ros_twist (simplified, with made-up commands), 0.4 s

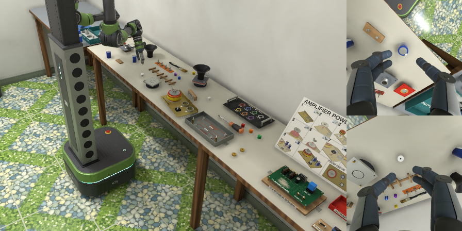R 362 -60 129, 18 9 -98, 26 96 14, 35, tips 0 -27 146, 12 26 147, -12 25 147. L 302 337 128, 0 -1 -100, -60 80 -1, 51, tips 0 35 145, 12 -34 147, -12 -34 146. Base. Camera -702 -1787 1101, 51 64 -58, 80 -60 4

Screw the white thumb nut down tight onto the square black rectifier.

right_twist: {linear: {x: 0.003, y: -0.007, z: -0.002}, angular: {x: 0.01, y: 0.00, z: 0.00}}
right_gripper: {position: 0.035}
right_thumb: {thumb_x: 0.000, thumb_y: 0.000, thumb_z: 0.000}
right_index: {index_x: 0.000, index_y: 0.000, index_z: 0.000}
right_middle: {middle_x: 0.000, middle_y: 0.000, middle_z: 0.000}
left_twist: {linear: {x: 0.003, y: -0.007, z: 0.001}, angular: {x: 0.01, y: 0.00, z: 0.00}}
left_gripper: {position: 0.052}
left_thumb: {thumb_x: 0.000, thumb_y: 0.000, thumb_z: 0.000}
left_index: {index_x: 0.000, index_y: 0.000, index_z: 0.000}
left_middle: {middle_x: 0.000, middle_y: 0.000, middle_z: 0.000}
cmd_vel: {linear: {x: 0.001, y: -0.005}, angular: {z: -0.006}}
